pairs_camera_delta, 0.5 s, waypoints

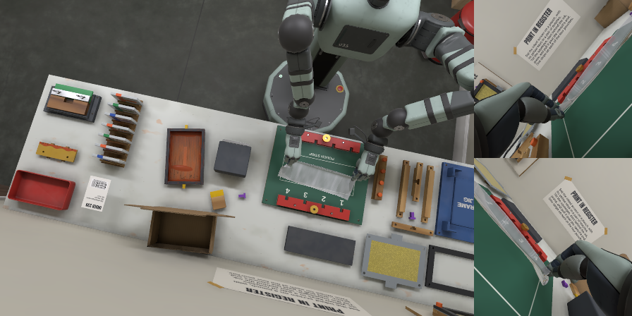R 199 19 1047, -7 62 78, -11 77 -62, 0, tips 5 40 103, 16 33 102, 5 40 55, -8 36 47. L 428 72 1045, -16 60 78, 26 -74 62, 0, tips 13 -34 106, 14 -44 106, 6 -38 53, -8 -36 47. Base. Camera 1097, 1 -16 -99

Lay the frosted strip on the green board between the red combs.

R: position x=+2 y=-7 z=+11 rotation rx=+0.1 ry=+0.0 rz=+0.0 thumb thumb_x=+9 thumb_y=+12 thumb_z=-3 index index_x=+1 index_y=-6 index_z=-3 middle middle_x=+0 middle_y=-1 middle_z=-1 ring ring_x=-1 ring_y=+0 ring_z=+0 | L: position x=+3 y=-7 z=+11 rotation rx=+0.0 ry=+0.1 rz=-0.1 grip=+1 thumb thumb_x=+1 thumb_y=-17 thumb_z=-6 index index_x=+3 index_y=+16 index_z=-7 middle middle_x=+0 middle_y=+0 middle_z=+0 ring ring_x=+0 ring_y=+1 ring_z=+0 | base forward=+0 left=+0 turn_left=+0.0
